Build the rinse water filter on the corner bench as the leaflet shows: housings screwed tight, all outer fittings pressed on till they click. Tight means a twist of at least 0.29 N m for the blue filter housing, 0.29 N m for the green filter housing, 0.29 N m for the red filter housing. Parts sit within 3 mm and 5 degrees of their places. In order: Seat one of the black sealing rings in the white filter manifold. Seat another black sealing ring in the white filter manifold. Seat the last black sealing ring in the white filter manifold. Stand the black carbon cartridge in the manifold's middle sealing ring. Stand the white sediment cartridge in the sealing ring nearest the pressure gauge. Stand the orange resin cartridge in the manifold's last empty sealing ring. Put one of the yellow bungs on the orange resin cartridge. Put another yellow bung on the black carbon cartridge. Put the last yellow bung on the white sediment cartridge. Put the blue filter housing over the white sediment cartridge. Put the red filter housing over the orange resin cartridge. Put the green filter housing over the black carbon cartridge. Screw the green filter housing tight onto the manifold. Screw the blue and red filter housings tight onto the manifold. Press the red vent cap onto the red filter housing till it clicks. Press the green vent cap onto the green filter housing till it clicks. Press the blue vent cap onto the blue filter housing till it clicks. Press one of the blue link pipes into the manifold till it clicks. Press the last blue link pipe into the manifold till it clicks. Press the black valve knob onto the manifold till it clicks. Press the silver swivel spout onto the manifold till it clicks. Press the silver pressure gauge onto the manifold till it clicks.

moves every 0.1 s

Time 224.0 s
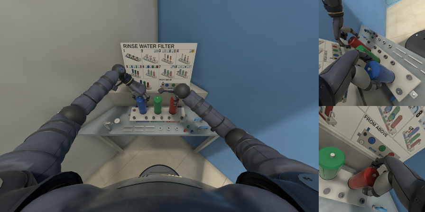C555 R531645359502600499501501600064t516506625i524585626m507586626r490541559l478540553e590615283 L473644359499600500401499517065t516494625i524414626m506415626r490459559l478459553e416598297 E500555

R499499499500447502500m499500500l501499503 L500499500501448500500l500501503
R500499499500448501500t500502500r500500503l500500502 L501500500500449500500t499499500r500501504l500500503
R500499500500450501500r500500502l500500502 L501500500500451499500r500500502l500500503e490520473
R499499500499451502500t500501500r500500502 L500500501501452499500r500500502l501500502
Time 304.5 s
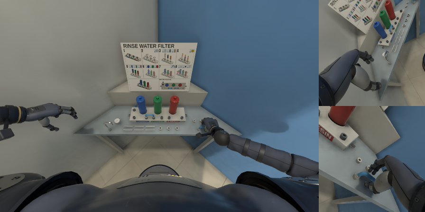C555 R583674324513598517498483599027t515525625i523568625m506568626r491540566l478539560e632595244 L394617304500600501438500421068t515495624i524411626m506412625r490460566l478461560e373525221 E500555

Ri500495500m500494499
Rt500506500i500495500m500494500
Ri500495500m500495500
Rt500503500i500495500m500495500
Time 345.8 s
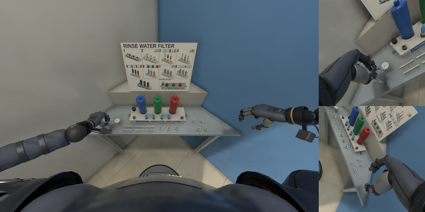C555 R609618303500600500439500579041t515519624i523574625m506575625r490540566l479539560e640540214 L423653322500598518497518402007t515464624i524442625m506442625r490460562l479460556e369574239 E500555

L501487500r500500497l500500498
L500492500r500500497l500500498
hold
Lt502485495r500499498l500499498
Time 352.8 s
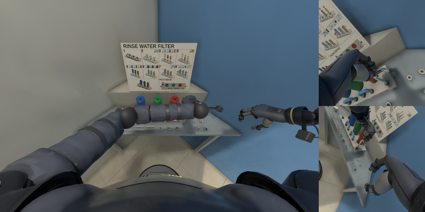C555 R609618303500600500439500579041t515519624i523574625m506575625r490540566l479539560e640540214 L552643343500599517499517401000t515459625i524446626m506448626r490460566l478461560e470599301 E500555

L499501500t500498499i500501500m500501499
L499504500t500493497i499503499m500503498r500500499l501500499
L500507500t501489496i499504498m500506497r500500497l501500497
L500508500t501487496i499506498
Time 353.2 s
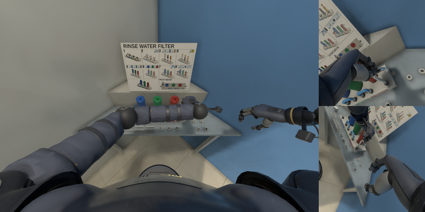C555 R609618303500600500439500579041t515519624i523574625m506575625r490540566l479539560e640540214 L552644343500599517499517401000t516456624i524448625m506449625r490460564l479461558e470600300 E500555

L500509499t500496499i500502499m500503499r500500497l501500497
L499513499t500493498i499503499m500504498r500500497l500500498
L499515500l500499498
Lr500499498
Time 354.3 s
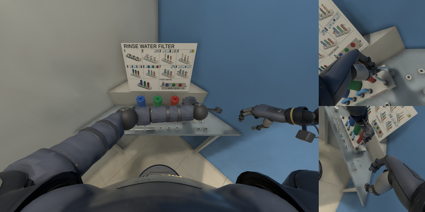C555 R609618303500600501439500579041t515519624i523574625m506575625r490540566l479539560e640540215 L552645344501598518499518402000t516455624i524447625m507448625r491459560l479460554e471600301 E500555

L500497501
L500493501
R499500500 L499493500t500499498i500499499m499499499r499500502l500500501
Lt499509500i501492500m500491500l500501504
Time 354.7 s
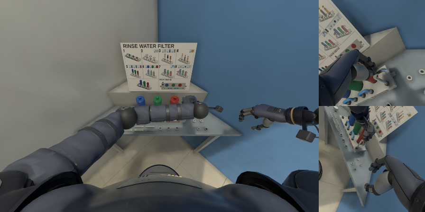C555 R609618303500600500439500579041t515519624i523574625m506575625r490540566l479539560e640540213 L552643343500599517499517401000t516456624i524447625m507448625r490459560l479460554e470600300 E500555

Lt499516500i501487500m500486500r500500502
Lt499516501i500488501m500487501r500500502l500501504
Lr500500502l500500502
Lr500500502
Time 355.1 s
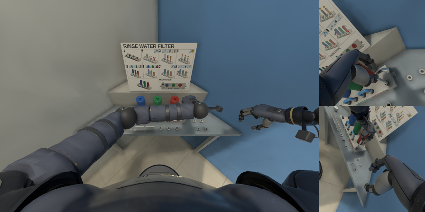C555 R609618303500600500439500579041t515519624i523574625m506575625r490540566l479539560e640540214 L552643343500599517499517401023t515472624i524434626m506434626r490459564l478461559e470600300 E500555

Lr500500502
Ll501500500
Lr500501501
L500501500
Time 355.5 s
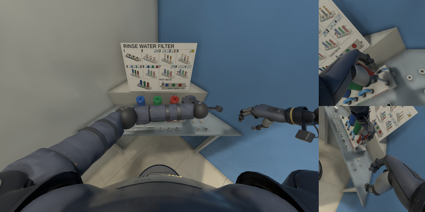C555 R609618303500600500439500579041t515519624i523574625m506575625r490540566l479539560e640540214 L552643343500599517499517401025t515473625i524433626m506433626r490460566l479461559e470600300 E500555

L502506500
L503511500
L503513499e504501498
L502512499
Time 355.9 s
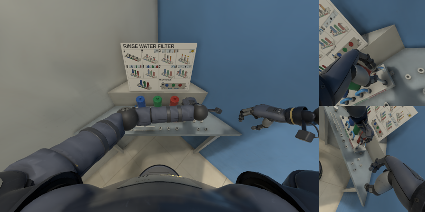C555 R609618303500600500439500579041t515519624i523574625m506575625r490540566l479539560e640540214 L553648343500599517499517401025t515473625i524433626m506433626r490460566l479461559e471600299 E500555

L501507500
hold
hold
Lt500495500i500506500m500505500
Lt500494500m500506500
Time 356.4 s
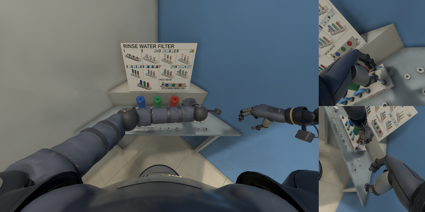C555 R609618303500600500439500579041t515519624i523574625m506575625r490540566l479539560e640540214 L553649343500599517499517401023t515472625i524434626m506434626r490460566l479461559e472601299 E500555

Li500507500m500506500
Lt500495500i500507500m500506500
Lt500495500i500507500m500506500
Lt500495500i499502499m500506499
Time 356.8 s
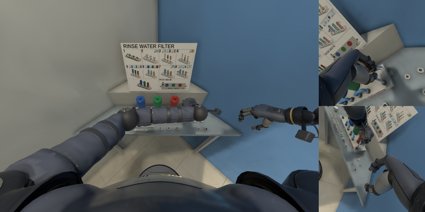C555 R609618303500600500439500579041t515519624i523574625m506575625r490540566l479539560e640540214 L553649343500599517499517401009t515466625i525442627m506442626r490460566l479461559e472601299 E500555

Lt500499500i499504499m500502499
Lt501493498i499506498m500504498
Lt501488496i499509498m499506497r500500497l500500497
Lt502485494i498510496m499508496
Lr500500497l501500497
L500497499t501486495r500500497l501499498
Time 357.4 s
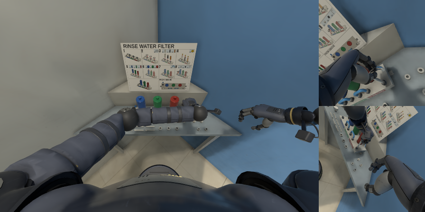C555 R609618303500600500439500579041t515519624i523574625m506575625r490540566l479539560e640540214 L553649343500599517499517401006t515464624i524443626m506443625r490460562l479461556e472601299 E500555

L500495499i498509497l501499498
Lr500500497l500500498
Lr500500497l500500498
hold
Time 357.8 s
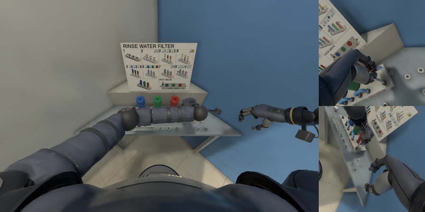C555 R609618303500600500439500579041t515519624i523574625m506575625r490540566l479539560e640540213 L553649343500599517499517401006t515465624i525443626m506443625r490460559l479460553e472601298 E500555

Lr500499498l500499498
hold
L500498498
L500500498t501489497i498507498m500505498r500499499
Lt500496499i499502499m500502499r499500500
Lt500501500i500499500m500499500r500500501
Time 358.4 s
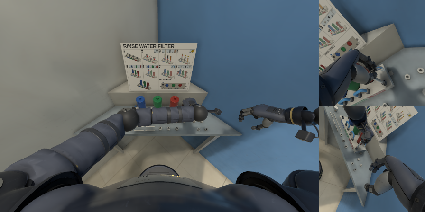C555 R609618303500600500439500579041t515519624i523574625m506575625r490540566l479539560e640540214 L553649343500599517499517401007t515465624i524443626m506443626r490459557l479459552e472601299 E500555

L500500499t500503500i500498500m500498500r500501501
Lt500504500i500497500m500497500
L500500499t500504500i500496500m500496500
Lt500506500i500491499m500493500r500500503l500501502
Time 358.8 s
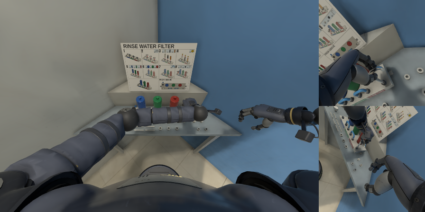C555 R609618303500600500439500579041t515519624i523574625m506575625r490540566l479539560e640540214 L553649343500599517499517401014t514469624i524439626m506439626r490460558l478459552e472601299 E500555

Li500494499r500500504l500502505
Lr500501504
Lr500500502l500500503
Lr500500502l500500503
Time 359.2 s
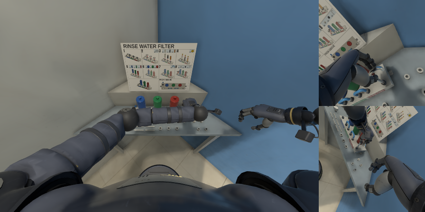C555 R609618303500600500439500579041t515519624i523574625m506575625r490540566l479539560e640540214 L553649343500599517499517401025t514473624i524433625m506434626r490460563l478461557e472601299 E500555

L499500500r500500502l501500502
Li499500500r500500502
Lr500500502l501500501
Ll500500501
L500498500t501504500i500496500m500496499
L499490500t501512500i500488500m500488499
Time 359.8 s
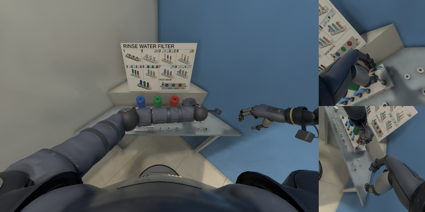C555 R609618303500600500439500579041t515519624i523574625m506575625r490540566l479539560e640540214 L553648343500599517499517401029t515475624i523431625m507431625r490460566l479461560e472601299 E500555

L496481499t500515500i500485500m500485500
L480480496499500500500
L462485492t500506500e462501510
L450491491498499500500e452503508
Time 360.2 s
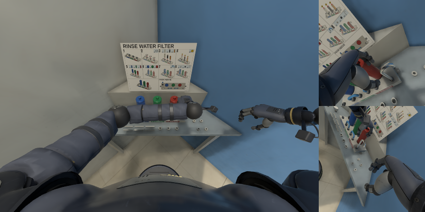C555 R609618303500600500439500579041t515519624i523574625m506575625r490540566l479539560e639540214 L542640341500599516499516401056t515488625i523418625m507418626r490460566l479461560e462600302 E500555

L446495490497499500500e449504503
L445498489497500500500e447504499
L446499489e447502496
L446500490497500501500e447500492
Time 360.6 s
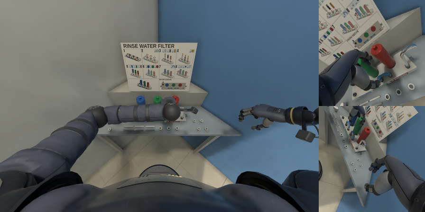C555 R609618303500600500439500579041t515519624i523574625m506575625r490540566l479539560e640540214 L518639336501599513499513401056t515489625i523418625m507418626r490460566l479461560e440601302 E500555

L446502491e447497489
L445504492497500500500e446495485
L445506494497500500500e446493482
L445508496e448491478
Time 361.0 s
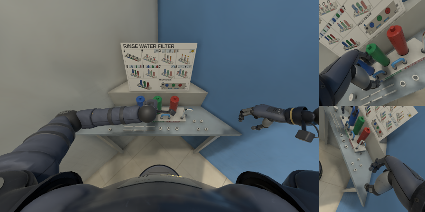C555 R609618303500600500439500579041t515519624i523574625m506575625r490540566l479539560e640540214 L494641333500600509499509400056t515489625i523418625m507418626r490460566l479461560e416599295 E500555

L446510497498500500500e450488475
L447512499497500500500e453486472
L448514501e457484471
L448516502498499500500e461483470
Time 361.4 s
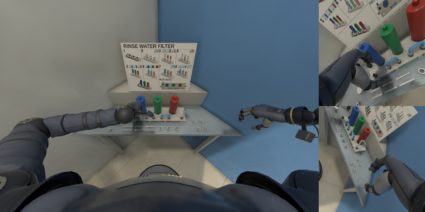C555 R609618303500600500439500579041t515519624i523574625m506575625r490540566l479539560e640540214 L471647332500600506500506400056t515489625i523418625m507418626r490460566l479461560e395594283 E500555

L448518504497499500500e466482471
L449520505e471482472
L450521505498500500500
L450521506498500500500
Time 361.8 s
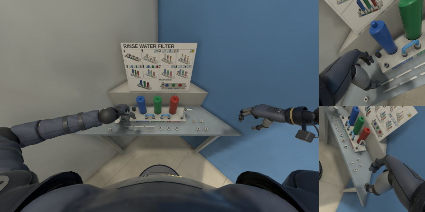C555 R609618303500600500439500579041t515519624i523574625m506575625r490540566l479539560e640540214 L448656334500600503500503400056t515489625i523418625m507418626r490460566l479461560e382586271 E500555

L450520506498500500500
L453521505
L459522505499500500500
L474522503
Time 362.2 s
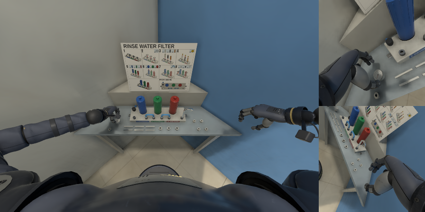C555 R609618303500600500439500579041t515519624i523574625m506575625r490540566l479539560e640540214 L431664336500600501500501400056t515489625i523418625m507418626r490460566l479461560e376581263 E500555

L489520501
L498511500
hold
L501500500
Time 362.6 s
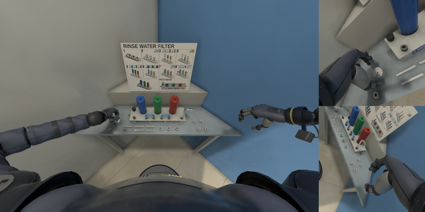C555 R609618303500600500439500579041t515519624i523574625m506575625r490540566l479539560e640540214 L428670336500600500500500400056t515489625i523418625m507418626r490460566l479461560e376583262 E500555

hold
L500502500
L500509501499500501500
L500517502e506507507
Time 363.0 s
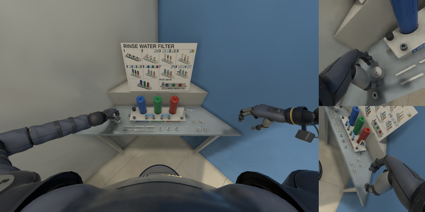C555 R609618303500600500439500579041t515519624i523574625m506575625r490540566l479539560e640540214 L428673337500600500500500400056t515489625i523418625m507418626r490460566l479461560e377584263 E500555

L500519501e506508506
L501515501e504507503
L500509500
hold
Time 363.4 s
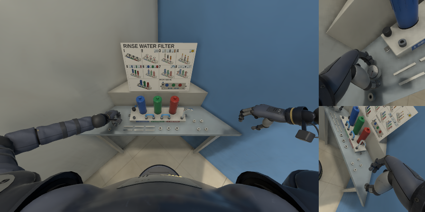C555 R609618303500600500439500579041t515519624i523574625m506575625r490540566l479539560e640540214 L428678337499600499500499400056t515489625i523418625m507418626r490460566l479461560e379587265 E500555

hold
Lt500494500i500504500m500505500
Li500505500
Lt500494500i500505500m500505500
Lt500496500i500505500m500505500
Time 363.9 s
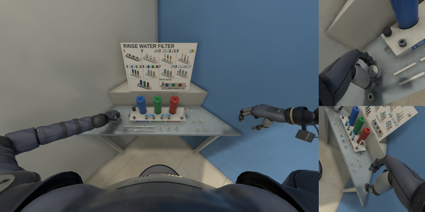C555 R609618303500600500439500579041t515519624i523574625m506575625r490540566l479539560e640540214 L428678337499600500500500400046t515484625i523422625m506423626r490460566l479461560e379587265 E500555

Lt500496500i500505500m500505500
Lt500496500i500505500m500505500
Lt500501500i500505500m500506500
L500500500t500501500i500505500m500501500
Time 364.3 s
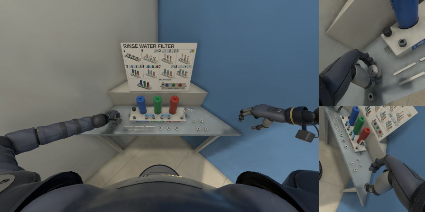C555 R609618303500600500439500579041t515519624i523574625m506575625r490540566l479539560e640540214 L428678337499600500500500400039t515482625i523428625m506428626r490460566l479461560e379587265 E500555

Lt500498499i500501500m500501499
Lt501481497i500505499m500506498r500499499l500500499
Lt503468491i499511497m499514495r500500497l501500497
Li499512497
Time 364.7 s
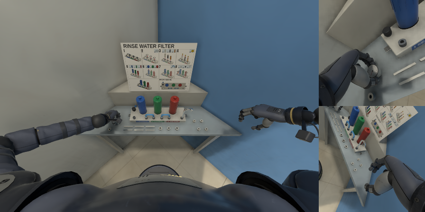C555 R609618303500600500439500579041t515519624i523574625m506575625r490540566l479539560e640540214 L428678337499600500500500400035t515479624i524429625m506429625r490460564l479461559e379587265 E500555

L500499500i498514496m499516494r500500497l501499497
L500494500t502473492i498515496r500500497l501500497
L500488500
L500486500t502472492m500515495r500500497l500500498
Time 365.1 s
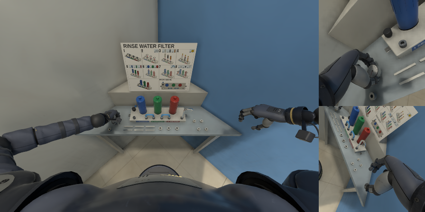C555 R609618303500600500439500579041t515519624i523574625m506575625r490540566l479539560e640540214 L428675337500600500500500400034t516479624i524429625m506429625r491460561l480461555e378586264 E500555

L500487500
L500492500t502468490i498516496m500517494r499499497l500500498
Lt503465488i498518495m500519493l500499498
Lt503461485i497520494m500521492
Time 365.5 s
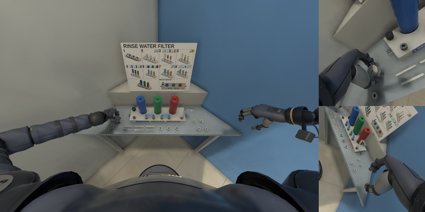C555 R609618303500600500439500579041t515519624i523574625m506575625r490540566l479539560e640540214 L428672337499600500500500400034t515479624i524430625m506429625r490460558l479460553e377584264 E500555

Lr500499499l500499499
L502499500r500498499l500499499
L509494502t504461485
L519489504
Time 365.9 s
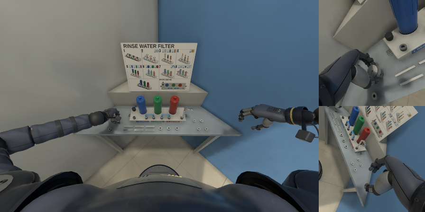C555 R609618303500600500439500579041t515519624i523574625m506575625r490540566l479539560e640540214 L430671337500600500500500400034t515478624i524430625m507429625r490458556l478459551e378584264 E500555

L533487507
L545486510500499499500e517512523
L550485511e522513527
L547487510e524513527
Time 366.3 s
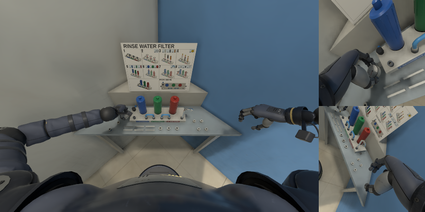C555 R609618303500600500439500579041t515519624i523574625m506575625r490540566l479539560e640540214 L447665341501600500501500400034t515478624i524430625m507429625r490458556l478459551e384589273 E500555

L535496507
L521503504
L509504502500499499500
hold
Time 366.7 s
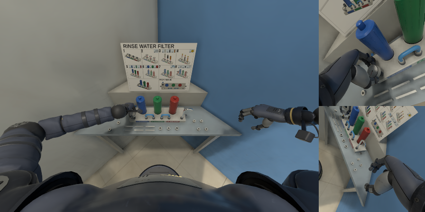C555 R609618303500600500439500579041t515519624i523574625m506575625r490540566l479539560e640540214 L458665343501600499501499400034t515478624i524430625m507429625r490458556l478459551e391593279 E500555

hold
hold
L500501499500499501500
R501500500 L500503500
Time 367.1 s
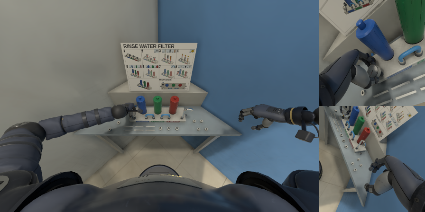C555 R609618303500600500439500579041t515519624i523574625m506575625r490540566l479539560e640540214 L458665344501600500502500400034t515478624i524430625m507429625r490458556l478459551e391593279 E500555

L500505500500499501500
L499506499
L499506499
L500505500
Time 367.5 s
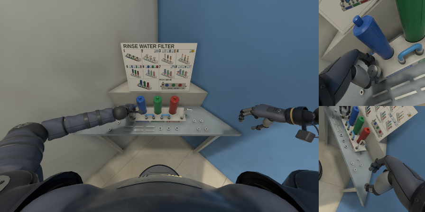C555 R609618303500600500439500579041t515519624i523574625m506575625r490540566l479539560e640540214 L458667343500600500503500400034t515478624i524430625m507429625r490458556l478459551e392595279 E500555

L500504500
hold
hold
hold
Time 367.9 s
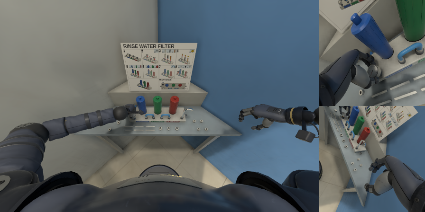C555 R609618303500600500439500579041t515519624i523574625m506575625r490540566l479539560e640540214 L458669343500600499503499400034t515478624i524430625m507429625r490458556l478459551e392595279 E500555

L500502500
L500505500
L500507499
L500508500
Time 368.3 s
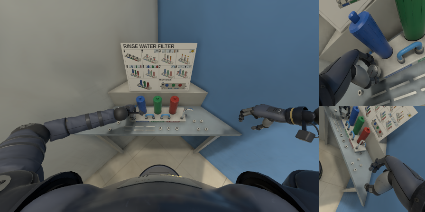C555 R609618303500600500439500579041t515519624i523574625m506575625r490540566l479539560e640540214 L458670344500600500503500400034t515478624i524430625m507429625r490458556l478459551e393596279 E500555

R499500500 L499511500
L500513499t506461485m499520492r500499499
R500500502 L500513499t504461484i498519494
hold
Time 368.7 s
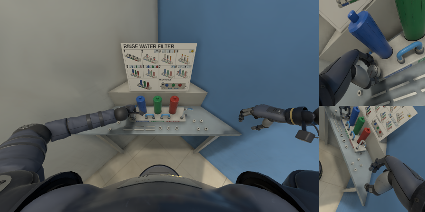C555 R609618303500600501439499579041t515519624i523574625m506575625r490540566l479539560e640540215 L458671345500600501503501400034t514479624i524431625m506430625r490457556l478459551e393597280 E500555

hold
hold
L499508499
L499504499
L500500499
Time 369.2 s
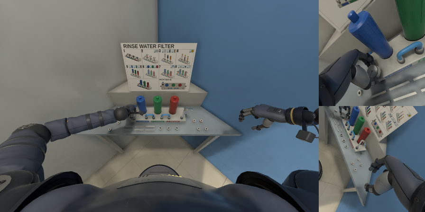C555 R609618303500600500439500579041t515519624i523574625m506575625r490540566l479539560e640540214 L458670344500600500503500400034t514479624i524431625m506430624r490457556l478459551e393596279 E500555

L500497499
R499500501 L499497499
hold
hold
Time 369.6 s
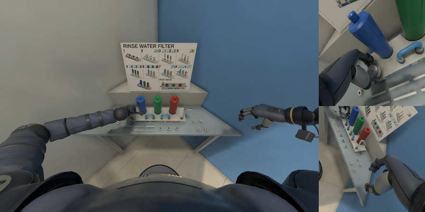C555 R609618303500600500439500579041t515519624i523574625m506575625r490540566l479539560e640540214 L458670343500600500503500400034t515479624i524431625m506430625r490457556l478459551e393596278 E500555

L500497499
hold
L500498499
L500500499t503470491i498514496m500515495
Lt501489498i499505499m500505499
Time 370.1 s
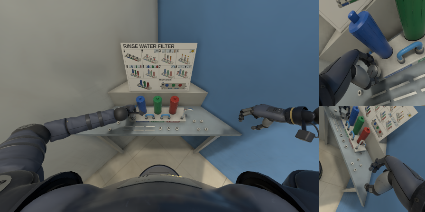C555 R609618303500600500439500579041t515519624i523574625m507575625r490540566l479539560e640540214 L458670343500600500503500400034t515479624i525431625m506430625r490457556l478459551e393596278 E500555

Lt500501500i500499500m500499500
Lt500502500i500498500m500498500
Lt500503500i500497500m500497500
Lt500504500i500496500m500497500
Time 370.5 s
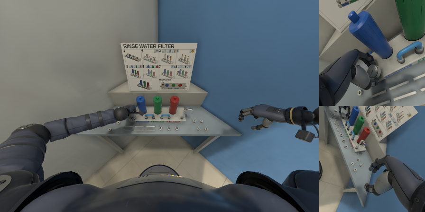C555 R609618303500600500439500579041t515519624i523574625m506575625r490540566l479539560e640540214 L458670343500600500503500400040t515482624i525428625m506427625r490457556l478459551e393596278 E500555

R500500499 L500500500t500508500i499490500m500490500r500502504l500500503
Lt500506500i499493500m500492500r500501503l500501503e500497503
Lt500503500m500496500r500502507l501502506
Lr500501504
